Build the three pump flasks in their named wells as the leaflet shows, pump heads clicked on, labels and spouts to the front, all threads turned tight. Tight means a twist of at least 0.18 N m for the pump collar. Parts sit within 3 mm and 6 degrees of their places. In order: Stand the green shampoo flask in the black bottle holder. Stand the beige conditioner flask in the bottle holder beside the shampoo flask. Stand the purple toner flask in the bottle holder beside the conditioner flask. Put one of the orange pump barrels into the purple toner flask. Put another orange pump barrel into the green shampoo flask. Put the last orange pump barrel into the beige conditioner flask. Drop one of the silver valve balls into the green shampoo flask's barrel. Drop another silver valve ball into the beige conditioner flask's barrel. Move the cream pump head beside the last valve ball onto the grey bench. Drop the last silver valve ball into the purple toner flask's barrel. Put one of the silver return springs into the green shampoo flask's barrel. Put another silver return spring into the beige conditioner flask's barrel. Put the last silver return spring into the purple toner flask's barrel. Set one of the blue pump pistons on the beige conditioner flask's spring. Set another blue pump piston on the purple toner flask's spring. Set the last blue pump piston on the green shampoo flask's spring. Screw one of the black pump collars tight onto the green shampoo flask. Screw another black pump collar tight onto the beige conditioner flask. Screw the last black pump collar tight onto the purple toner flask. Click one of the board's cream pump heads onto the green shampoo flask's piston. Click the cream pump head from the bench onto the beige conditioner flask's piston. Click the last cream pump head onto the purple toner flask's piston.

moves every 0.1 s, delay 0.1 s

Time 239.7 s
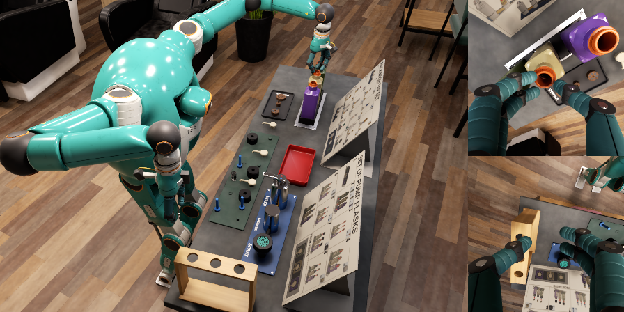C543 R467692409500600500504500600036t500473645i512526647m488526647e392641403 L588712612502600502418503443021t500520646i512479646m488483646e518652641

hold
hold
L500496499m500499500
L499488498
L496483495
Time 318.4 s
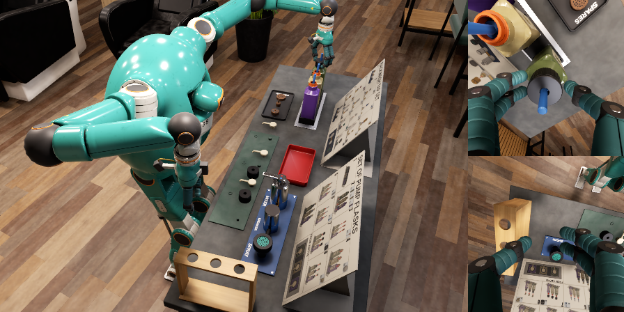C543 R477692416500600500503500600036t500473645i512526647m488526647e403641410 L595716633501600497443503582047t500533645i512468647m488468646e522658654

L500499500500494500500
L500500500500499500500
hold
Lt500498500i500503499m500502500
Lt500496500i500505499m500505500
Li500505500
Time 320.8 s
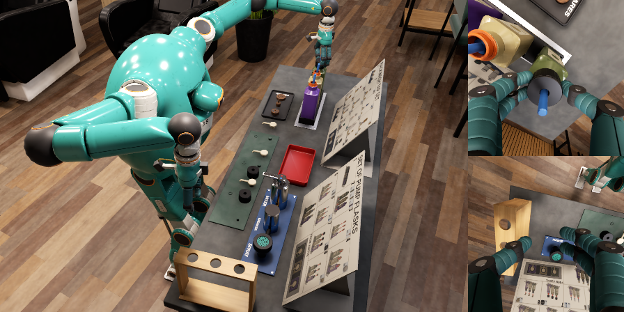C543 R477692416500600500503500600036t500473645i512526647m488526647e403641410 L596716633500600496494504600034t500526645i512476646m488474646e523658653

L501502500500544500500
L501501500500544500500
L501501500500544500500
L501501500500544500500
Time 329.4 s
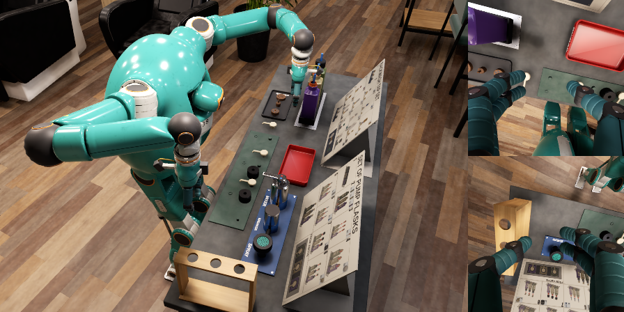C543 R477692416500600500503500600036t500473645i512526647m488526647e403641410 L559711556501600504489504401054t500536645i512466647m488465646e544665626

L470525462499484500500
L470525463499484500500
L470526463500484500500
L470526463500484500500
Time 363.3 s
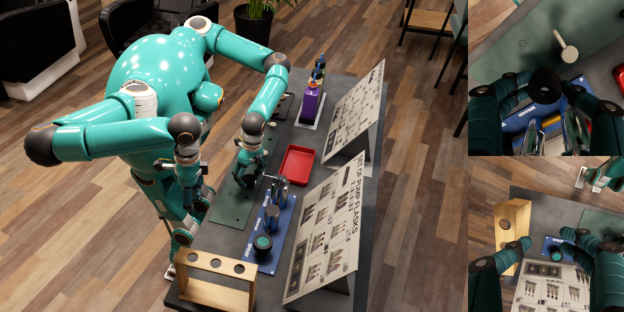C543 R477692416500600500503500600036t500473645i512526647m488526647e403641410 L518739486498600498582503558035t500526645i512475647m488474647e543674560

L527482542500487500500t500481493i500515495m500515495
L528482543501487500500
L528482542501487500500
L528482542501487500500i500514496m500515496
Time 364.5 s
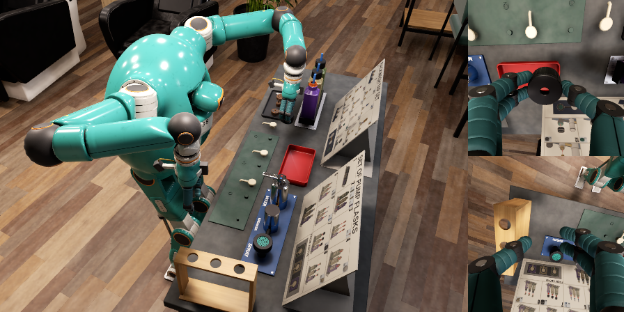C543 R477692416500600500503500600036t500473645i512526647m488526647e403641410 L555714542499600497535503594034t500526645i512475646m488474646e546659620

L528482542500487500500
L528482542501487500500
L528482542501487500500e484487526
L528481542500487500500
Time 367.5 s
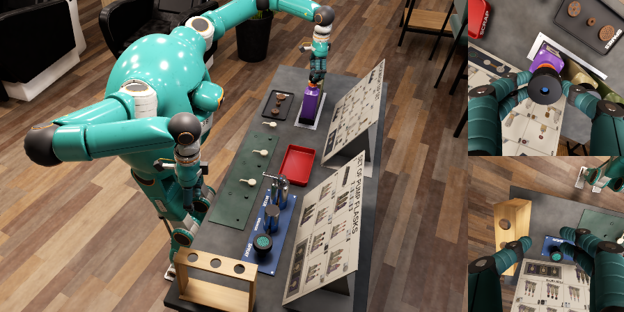C543 R477692416500600500503500600036t500473645i512526647m488526647e403641410 L583707592500600497483503599034t500526645i512475646m488474646e530654646

L499505500
L499504500
L499504500
L499504500
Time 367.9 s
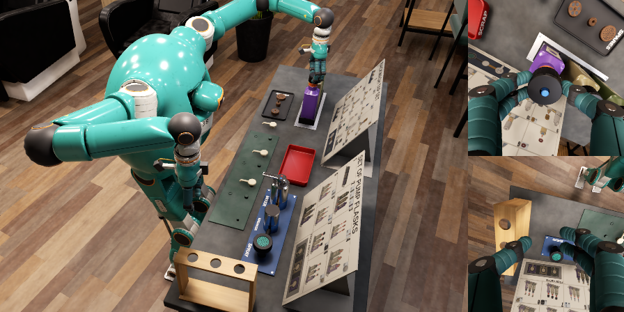C543 R477692416500600500503500600036t500473645i512526647m488526647e403641410 L582709592500600497483503599034t500526645i512475646m488474646e529655647

L499505500
L499505500
L500505500
L500505500
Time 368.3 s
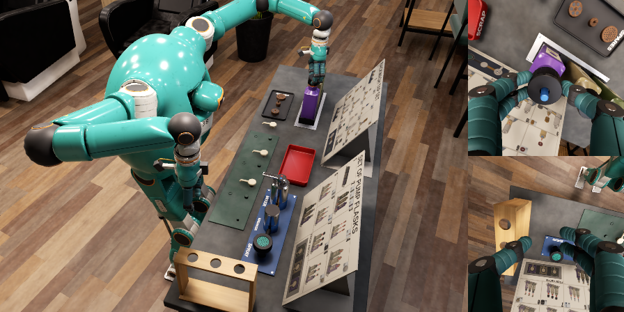C543 R477692416500600500503500600036t500473645i512526647m488526647e403641410 L582711592500600497483503599034t500526645i512475646m488474646e529655647

L500506500
L500506500
L500505500
L500505500
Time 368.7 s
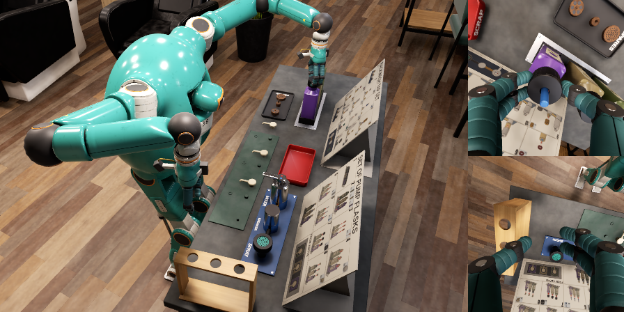C543 R477692416500600500503500600036t500473645i512526647m488526647e403641410 L582713592500600497483503599034t500526645i512475646m488474646e529656647

L500506499
L500505499
L500500500t500485496
Lt500484495i500511497m500512497
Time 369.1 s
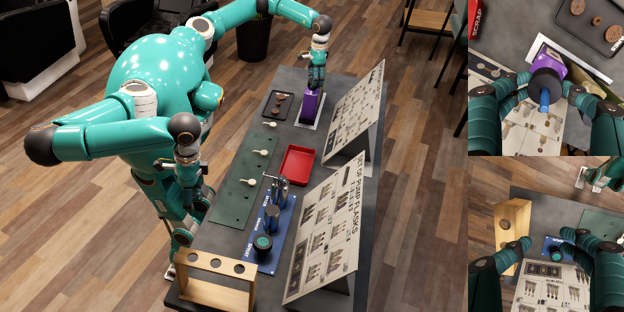C543 R477692416500600500503500600036t500473645i512526647m488526647e403641410 L582715592500600497483503599034t500527645i512475646m488474646e530657647

hold
hold
hold
hold
L500500500500502500500t500486496i500510498m500510498
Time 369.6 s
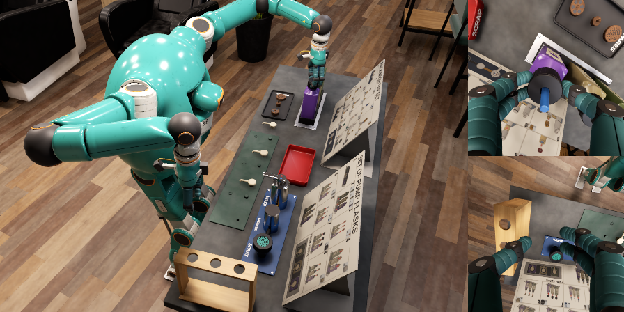C543 R477692416500600500503500600036t500473645i512526647m488526647e403641410 L582715592500600497483503599034t500526645i512475646m488474646e530657647

L500501500500512500500
L500501500500524500500
L500501500500534500500
L501502501500541500500
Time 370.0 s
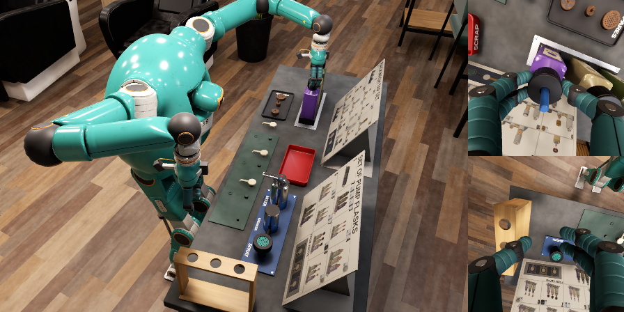C543 R477692416500600500503500600036t500473645i512526647m488526647e403641410 L582715592499600497516503599035t500526645i512475647m488474646e530657647

L501502501500544500500t500484495i500512497m500512497
L501501500500544500500t500482494i500513496m500514496
L501501500500544500500t500481493i500515496m500515496
L501502500500545500500
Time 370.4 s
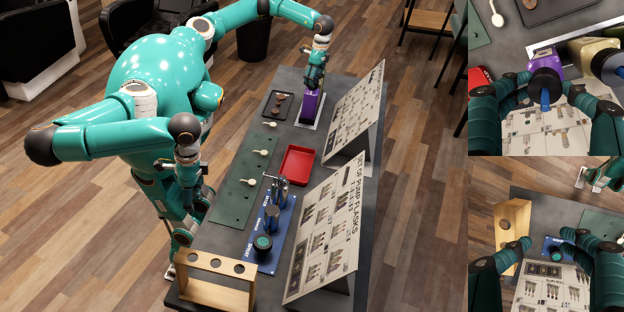C543 R477692416500600500503500600036t500473645i512526647m488526647e403641410 L582715592497600498574503567034t500526645i512475646m488474646e531659646

L501501499500545500500
L500501499500544500500
L500501500500544500500
L500501499500545500500
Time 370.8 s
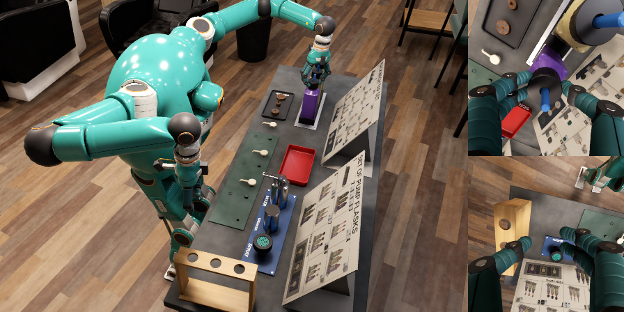C543 R477692416500600500503500600036t500473645i512526647m488526647e403641410 L583715592497600500600503505034t500526645i512475646m488474646e532660645

L500501499500545500500
L500501499500545499500
L500502499500544499500
L500501499500544500500
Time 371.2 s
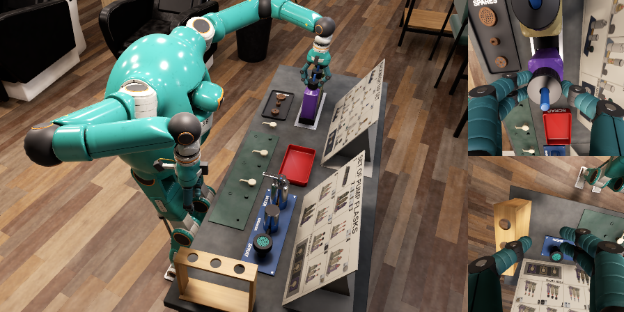C543 R477692416500600500503500600036t500473645i512526647m488526647e403641410 L583715591498600502585503448034t500526645i512475646m488474646e532660644

L499501499500545500500
L499501499500545500500
L499501500500544500500
L500501500500544500500
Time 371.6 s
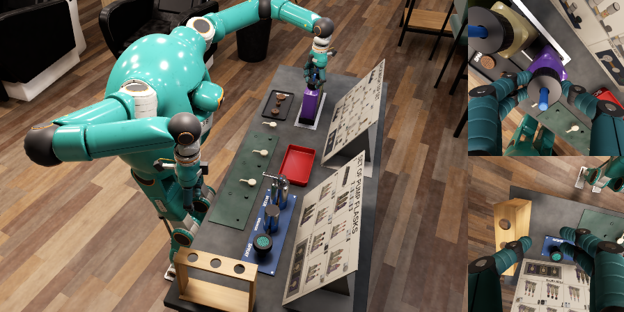C543 R477692416500600500503500600036t500473645i512526647m488526647e403641410 L582715591500600504526504403034t500526645i512475646m488474646e532661644

L500501500499545500500
L499501500499545500500
L499501500500544500500
L499501500500544500500
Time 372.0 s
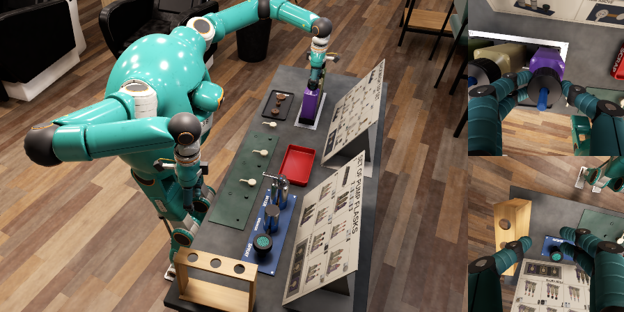C543 R477692416500600500503500600036t500473645i512526647m488526647e403641410 L582715591502600503459504409034t500526645i512475646m488474646e532662645

L499502500499545500500
L499501500499545500500
L499501500500544500500
L499501501500544500500
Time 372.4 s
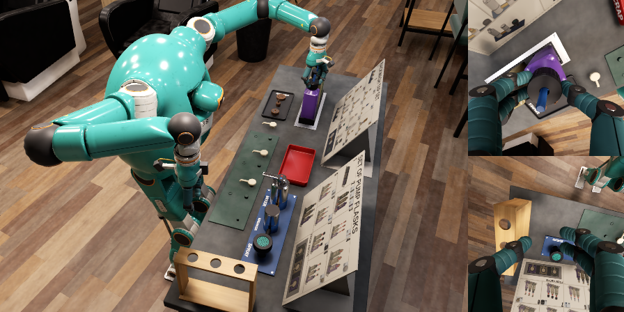C543 R477692416500600500503500600036t500473645i512526647m488526647e403641410 L582715591504600501411504455034t500526645i512475646m488474646e531662647

L499501501500544500500
L500501501500544501500
L500501501500539501500
L500501501499531500500
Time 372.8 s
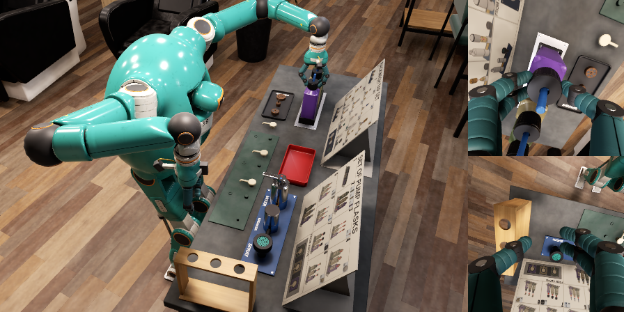C543 R477692416500600500503500600036t500473645i512526647m488526647e403641410 L582716591503600499402504518034t500526645i512475646m488474646e530663647

L500501500500520500500
L500501500
hold
hold
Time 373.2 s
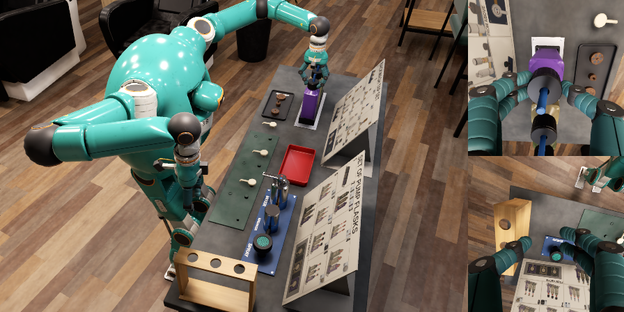C543 R477692416500600500503500600036t500473645i512526647m488526647e403641410 L582716591503600498406504535034t500526645i512475646m488474646e530663648

Lt500488497i500510498m500510498
Lt500497500i500502500m500503500
Lt500501500i500499500m500499500
Lt500502500i500498500m500498500
Lt500503500i500497500m500497500
Lt500504500i500495500m500496500
L500500500t500504500m500496500
Lm500498500
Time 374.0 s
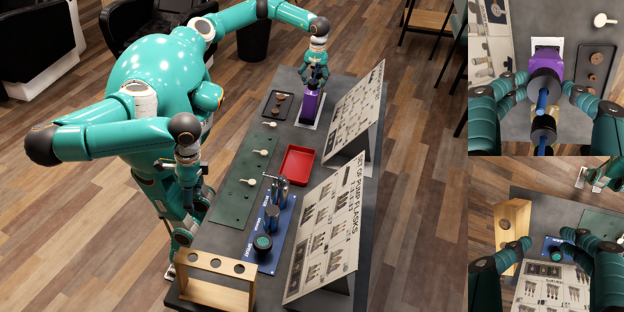C543 R477692416500600500503500600036t500473645i512526647m488526647e403641410 L582716592503600498406504535043t500530645i512470647m488470647e530663648

Lt500502500m500499500
L500500500
L500500500500497500500
L500500500500486500500
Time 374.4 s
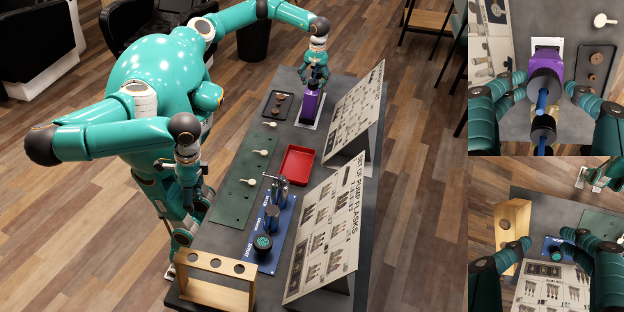C543 R477692416500600500503500600036t500473645i512526647m488526647e403641410 L582716591503600498406504533047t500533645i512468647m488468647e530663648

L500500499500474500500
L500500499500464500500
L500500499500456500500
L501500499500450500500
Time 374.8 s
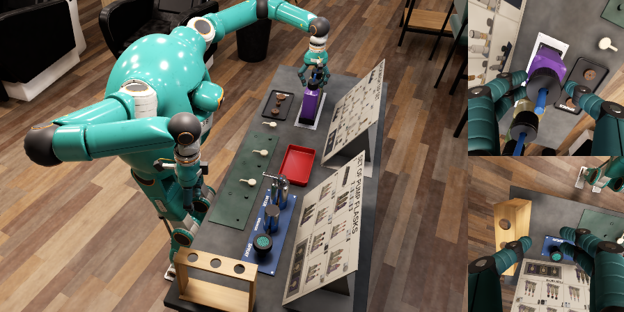C543 R477692416500600500503500600036t500473645i512526647m488526647e403641410 L582716591504600500402504481047t500533645i512468647m488468647e530663647

L501501499500447500500
L501501500500447500500
L501500500500447500500
L501500500500447500500e502497497
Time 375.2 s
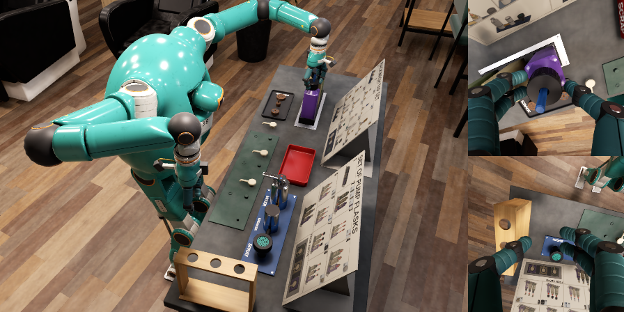C543 R477692416500600500503500600036t500473645i512526647m488526647e403641410 L582716591503600502446503416047t500533645i512468647m488468647e531663646

L501500500500447500500
L501499500500447500500
L500501500500447500500
L501500500500447500500
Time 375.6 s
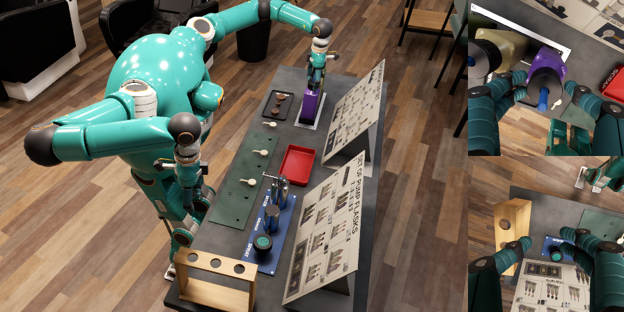C543 R477692416500600500503500600036t500473645i512526647m488526647e403641410 L582716591500600503524503403047t500533645i512468647m488468647e532663645

L501500501500447500500
L501500501500447500500
L500500501500447500500
L500500501500447500500
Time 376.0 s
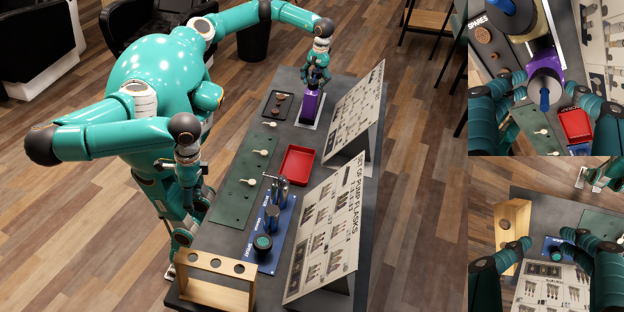C543 R477692416500600500503500600036t500473645i512526647m488526647e403641410 L583716591498600502587503450047t500533645i512468647m488468647e533663644

L500501501500447501500
L500501501500447501500e499496501
L500500501501447500500
L499499501501447500500
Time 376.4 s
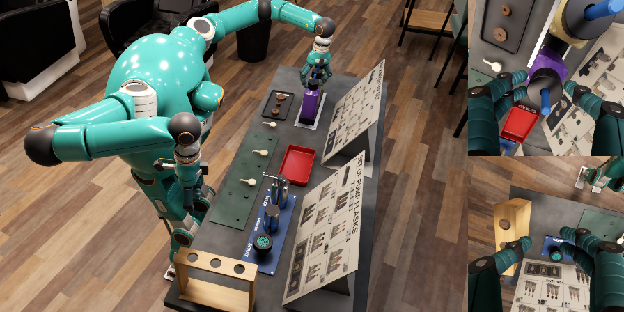C543 R477692416500600500503500600036t500473645i512526647m488526647e403641410 L583716592497600500596503529047t500533645i512468647m488468647e532662645

L499500501500447500500
L499500501500447500500
L499500500500448500500
L499500500500450500500
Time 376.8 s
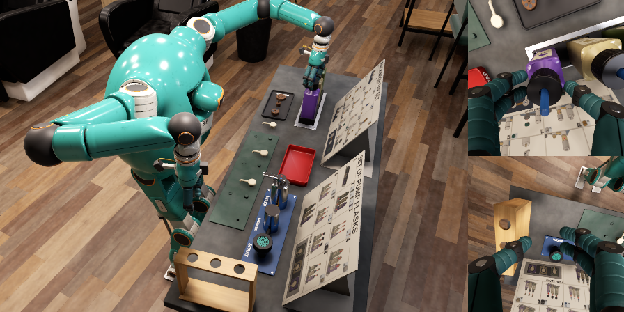C543 R477692416500600500503500600036t500473645i512526647m488526647e403641410 L582716592497600498554503584047t500533645i512468647m488468647e531662646

L499500500500455500500
L500500500500463500500
L500500500500473500500
L500500500500486500500
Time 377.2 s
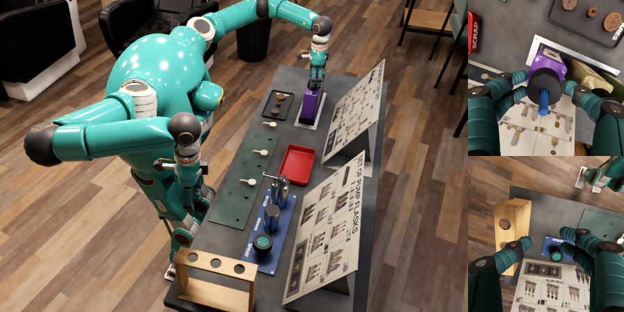C543 R477692416500600500503500600036t500473645i512526647m488526647e403641410 L582716592500600497494503600047t500533645i512468647m488468647e530661647

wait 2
Lt500499500i500502500m500502500
Lt500495500i500505500m500505500
Li500506500
Lt500495500i500506500m500505500
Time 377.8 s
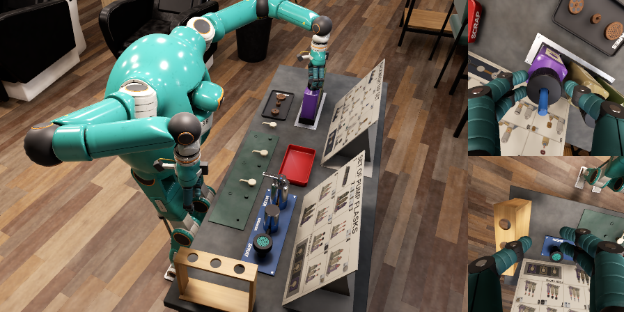C543 R477692416500600500503500600036t500473645i512526647m488526647e403641410 L582716592500600497487503599044t500532645i512470647m488470647e530661647

Lt500496500i500506500m500505500
Lt500499500i500501500m500501500
L499501500t500492498i500506498m500506499
L500502500t500484495i500512496m500511497
L500502500t500480493i500515495m500515495
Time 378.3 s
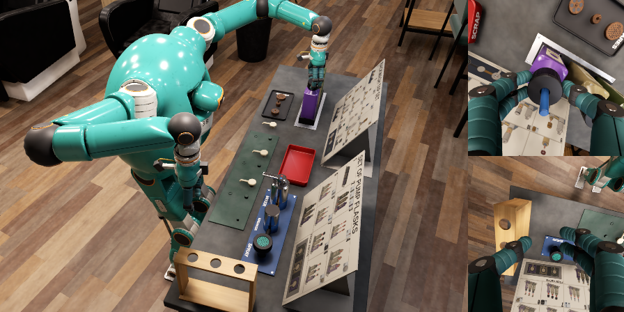C543 R477692416500600500503500600036t500473645i512526647m488526647e403641410 L582716592500600496487503599035t500527645i512475647m488474647e530661647

L500502500
Lt500481494i500516496m500515496
L500502500
hold
L500502501500508500500
L500502501500519500500
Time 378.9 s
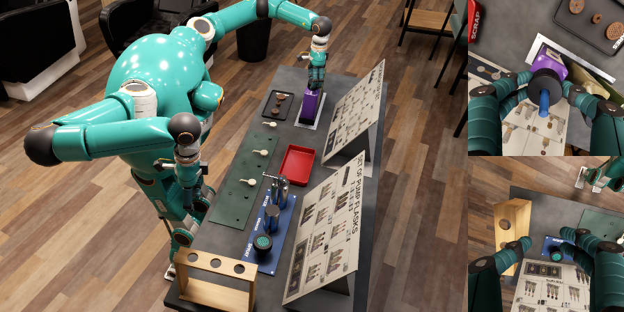C543 R477692416500600500503500600036t500473645i512526647m488526647e403641410 L582716592500600496492504600034t500526645i512475647m488474646e530661647

L501502501500530500500
L501501500500538500500
L501501500500542500500
L501502500500544500500
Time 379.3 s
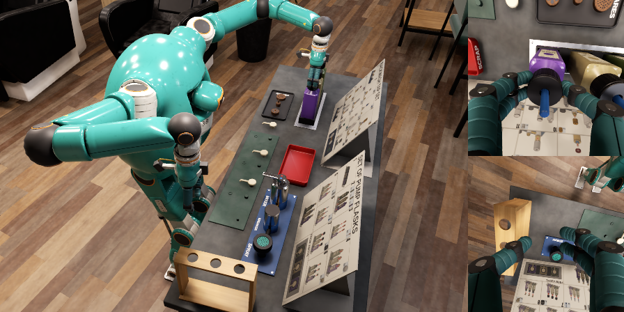C543 R477692416500600500503500600036t500473645i512526647m488526647e403641410 L582716592498600497536503593034t500526645i512475647m488474646e530662647

L501501500500544500500
L501501500500544500500
L501501499500545500500
L501501499500545500500
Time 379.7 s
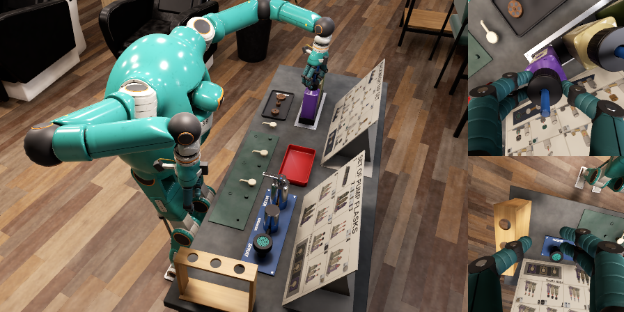C543 R477692416500600500503500600036t500473645i512526647m488526647e403641410 L583716592497600499590503544034t500526645i512476647m488474646e532663645

L500501499500544500500
L500501499500544500500
L500501499500544500500
L500501499500544500500
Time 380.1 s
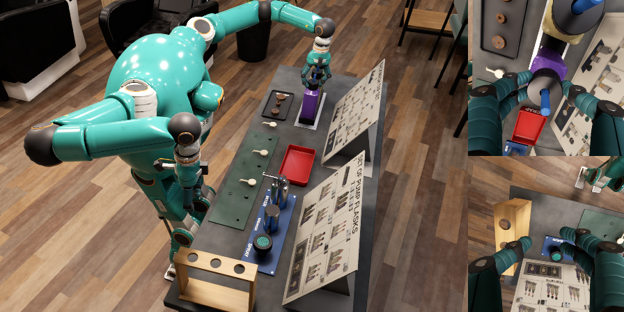C543 R477692416500600500503500600036t500473645i512526647m488526647e403641410 L583716592497600502598503479034t500526645i512476647m488475646e533664644

L500501499500545500500
L500501499499545500500
L499501499499544500500
L499501499500544500500
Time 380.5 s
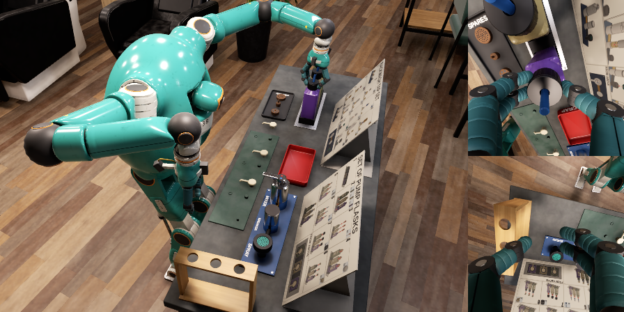C543 R477692416500600500503500600036t500473645i512526647m488526647e403641410 L583716591499600503563503423034t500526645i512476647m488475646e533664644

L499501499500544500500
L499502499500544500500
L499501499500544500500
L499501500500544500500
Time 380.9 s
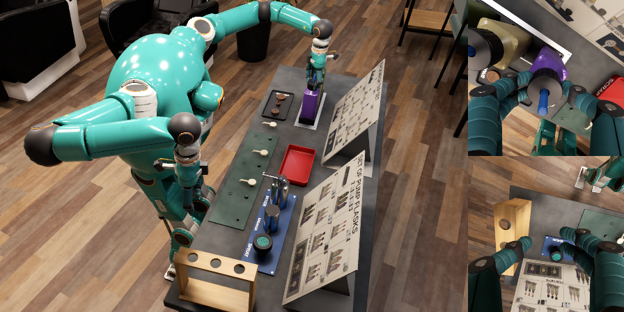C543 R477692416500600500503500600036t500473645i512526647m488526647e403641410 L582717591501600504501504400034t500526645i512476647m488475646e532665645

L499502500500543500500
L499501500499542500500
L499501500499539501500
L499501500500531500500
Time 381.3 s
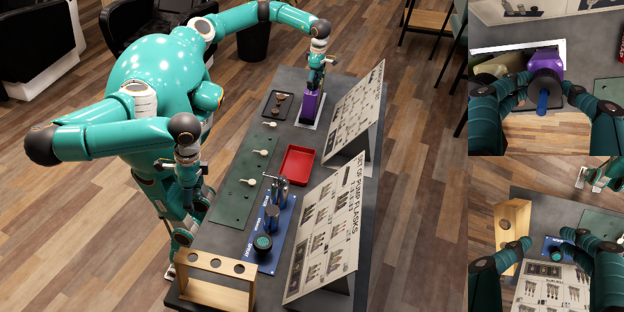C543 R477692416500600500503500600036t500473645i512526647m488526647e403641410 L582717591503600502442503419034t500526645i512476647m488474646e531665646

L499502500500523500500
L500501500500518500500
L500501500500515500500
L499502501500513501500
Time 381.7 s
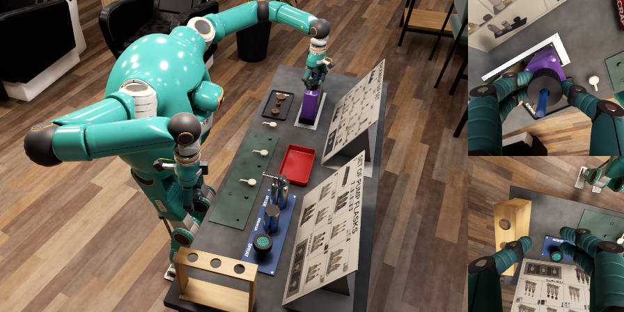C543 R477692416500600500503500600036t500473645i512526647m488526647e403641410 L582717591504600501420504440034t500526645i512476647m488474646e531665646

L499502501500513501500
L499501500500513500500
L499501500500513500500
L500502501500513501500
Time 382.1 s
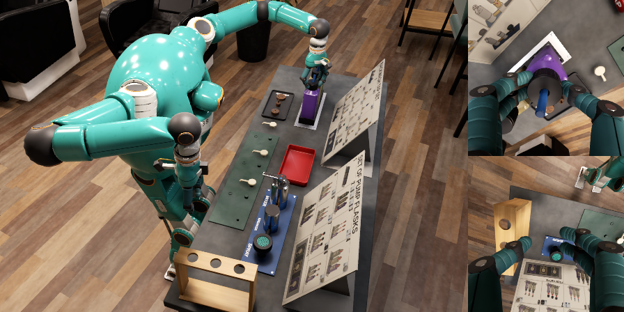C543 R477692416500600500503500600036t500473645i512526647m488526647e403641410 L582717591504600501410504457034t500526645i512475647m488474646e531665647

L500502501500514501500
L499501500500514500500
L500500500500500500500
hold
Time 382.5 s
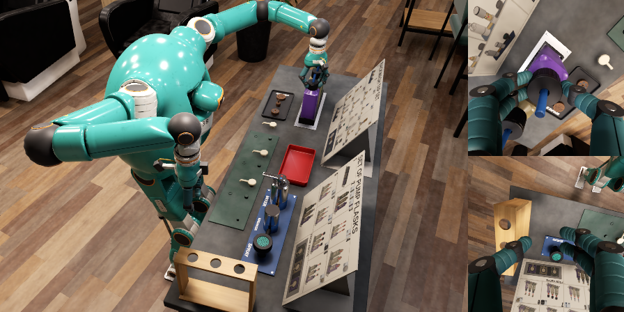C543 R477692416500600500503500600036t500473645i512526647m488526647e403641410 L582717591504600501405504469034t500526645i512475647m488474646e530665647

hold
hold
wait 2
L500501500500506500500
L500501501500516500500
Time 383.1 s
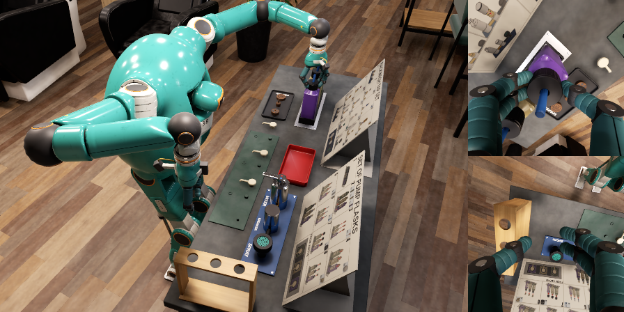C543 R477692416500600500503500600036t500473645i512526647m488526647e403641410 L582717591504600500405504470034t500526645i512475647m488475646e531665647

L500502501500516500500
L500502500500508500500
hold
hold
